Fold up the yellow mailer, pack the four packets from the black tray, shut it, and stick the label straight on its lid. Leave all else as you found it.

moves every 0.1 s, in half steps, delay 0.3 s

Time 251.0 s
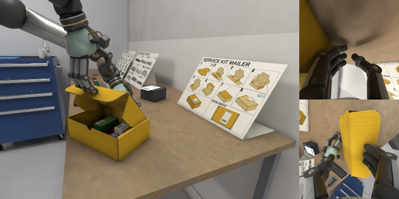C517 R461522375522592534451540423070t500455644i523544647m500542647r477543646e492418309 L485565408554576465554500584011t500515645i523487647m500487647r477487647e384474398

R500542500498500501500i500505500m500505500
R504542507493500504500m500503500
R512536516485500511500i500500501
R516532525480500513500i500498500
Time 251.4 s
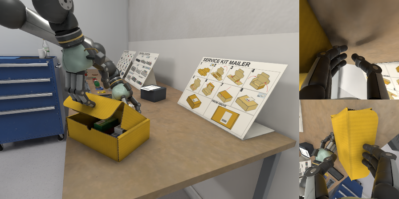C517 R460531373522592534451540423068t500457645i523544646m500543646r477543646e491422313 L485565408554576465554500584011t500515645i523487647m500487647r477487647e384474398

R515528523478500514500m500499500 L498498497
R510526517481500511500i500496500m500498501r500497501
R504526507490500506500m500497501r500496501
R497526495i500495501m500496501
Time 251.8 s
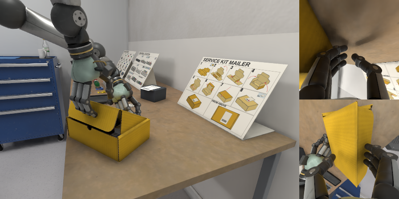C517 R461540376515596524449528419074t500455645i523547647m500547646r477546646e492429314 L485565408554576465554500584010t500515645i523487647m500488646r477487647e385474398

R493524488497500504500i500494500m500495500r500495500
R490522483492500507500i500494500m500495500r500495500 Lm500497501
R488520479483500510500i500494500r500495500 Li500499500
R486520478479500512500t500502500i500497500m500499500r500498500
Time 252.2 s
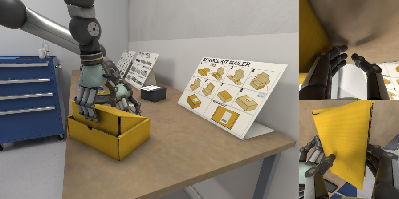C517 R462546377509599514447517417074t500455645i523547647m500547647r477546647e491434317 L485565408554576465554500584009t500515645i523487647m500488646r477487647e385474398

R488520482485500511500t500508500m500499500r500499500 Lm500498500
R491518484491500505500t500502500i500502500m500501500r500502500 Lm500500499
R494512490497500502500t500502500
R496506493 Lm500501500
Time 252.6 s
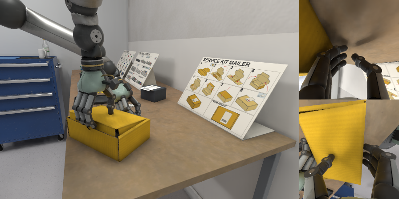C517 R460551373503600503447504416073t500452645i523542647m500543647r477542647e491438318 L485565408554576465554500584011t500515645i523487647m500486647r477487647e384474398

hold
hold
hold
R495476496t500504500i500498500m500498500r500498500 L495472512t500502500i500498500m500498500r500498500
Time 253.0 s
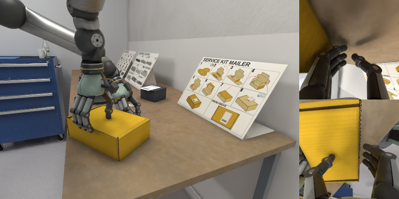C517 R459552372501600501446502416072t500453645i523543647m500543647r477543647e491439318 L485565408554576465554500584011t500515645i523487647m500487646r477487647e384474398

R499450494497500502500t500507500i500494500m500494500r500494500e501464493 L488444527503498501500t500505500i500494500m500494500r500494500
R524436489498502501500t500509500i500491500m500491500r500491500 L467428544511496508500t500509500i500491500m500491500r500491500
R550440479t500511500i500489500m500489500r500489500 L447430553518494515500t500511500i500489500m500489500r500489500
R571444476t500512500i500488500m500489500r500488500 L433434560526492522500t500512500i500488500m500488500r500488500
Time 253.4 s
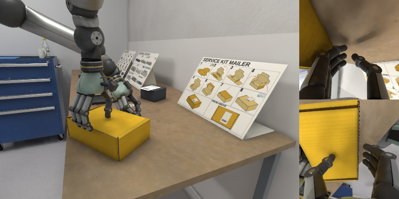C517 R459549371500600501446501416070t500455645i523543647m500543647r477543647e491439318 L485562410554577465554500584012t500516645i523486647m500486647r477486647e384473399

R581452473t500512500i500488500m500488500r500488500 L422440562531490526500t500511500i500489500m500489500r500489500
R584456474t500512500i500488500m500488500r500488500 L419442564532490528500t500508500
R580454476t500512500i500488500m500488500r500488500 L419442564532490528500
R582454475t500512500i500488500m500488500r500488500 L417440565533490527500
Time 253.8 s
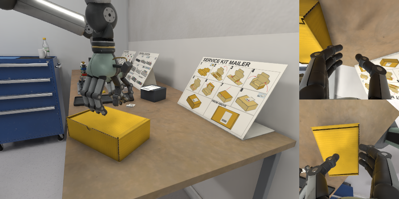C517 R470537368500600500446500416046t500467645i523530647m500531647r477531647e497429310 L473547422546587481550493586036t500527645i523473647m500473647r477474647e375458406

R576458476t500510500i500494500m500494500r500494500 L415442566533490527500
R547472485t500505500i500495500m500495500r500495500e505482481 L415444566532490528500e499440494
R515490494t500501499i500499499m500498499r500498499 L423448564531490526500
Rt500506497i500495498m500494498r500495498 L453466538519494517500
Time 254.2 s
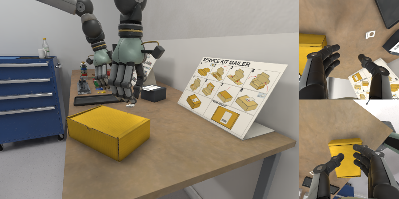C517 R488528362500600500446500416019t500480645i523517647m500517647r477517647e504423298 L455535437528596506546481587047t500533645i523468647m500468647r477468647e367443409

R497500499t500501500i500499500m500499500r500499500 L482488512507496508500
Rt500503500i500499500m500498500r500499500
Rt500509497i500496499m500495499r500495499
Rt500517492i500491496m500490496r500490496
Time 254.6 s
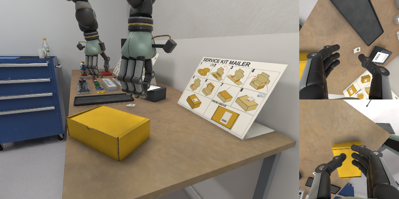C517 R492525361500600500446500416010t500485644i523513646m500512646r477513646e505420295 L442526448513596524544473585048t500533645i523468647m500468647r477468647e364432408

Rt500498501i500501500m500502500r500501500
R498498497i500504502
R498496497
hold
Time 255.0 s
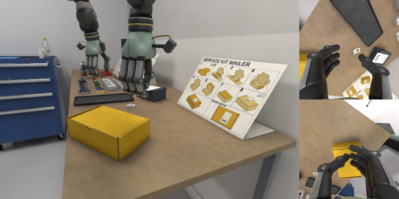C517 R492525361500600500446500416000t500494641i523508644m500508645r477507644e505420295 L442526448512596524544473586048t500533645i523468647m500468647r477468647e365432408

Rt500498501
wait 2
B502502498
B509509491
B518519481
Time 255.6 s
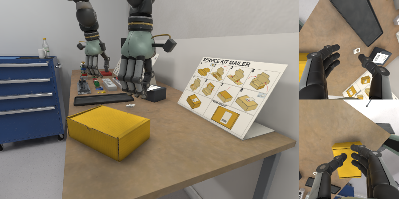C517 R492525361500600500446500416010t500485645i523513647m500513646r477512646e505420295 L442526448512596524544473586048t500533645i523468647m500468647r477468647e365432408

L498504505 B528529471
B535535464
B540540459
B543543456
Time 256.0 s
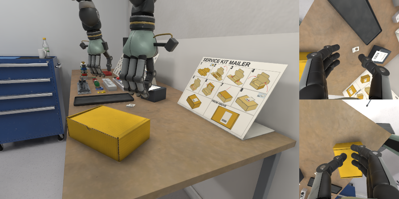C517 R494525362500600501443501418010t500485645i523513647m500513646r477513646e504420297 L446525451513596525546472584048t500533645i523468647m500468647r477468647e369432414

B544543455
B541540457
B536535463
B529529470
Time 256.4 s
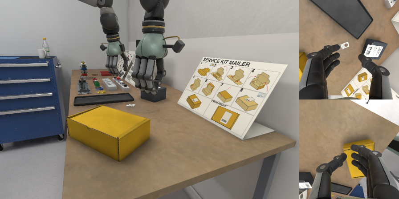C517 R501525373500600500434500425010t500485645i523513647m500513646r477513646e504420305 L464526467516596522556473578048t500533645i523468647m500468647r477468647e383432437

B521521478
B511512487
hold
hold
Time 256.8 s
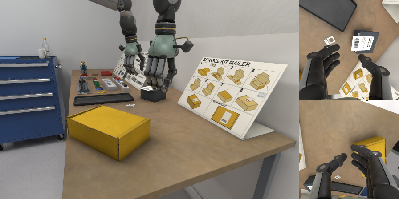C517 R510525380500600500426500433010t500485645i523513647m500513646r477513646e504420312 L484527478518596520565473571048t500533645i523468647m500468647r477468647e399432458

hold
hold
hold
hold
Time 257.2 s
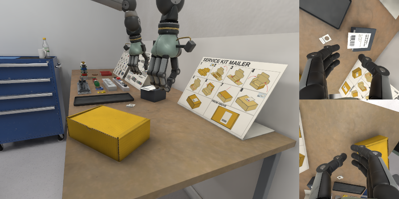C517 R511525381500600500424500435010t500485645i523513647m500513646r477513646e505420313 L487526479519596520566473570048t500533645i523468647m500468647r477468647e402432462

hold
hold
hold
hold
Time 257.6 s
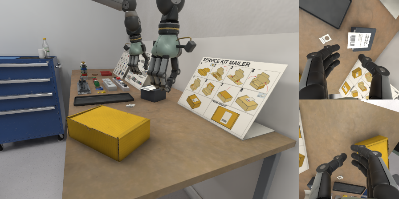C517 R511525381500600500424500435010t500485645i523513647m500513646r477513646e504420313 L487526479519596520566473570048t500533645i523468647m500468647r477468647e403432461

L506532515
L514566529
L516580532
L517574530
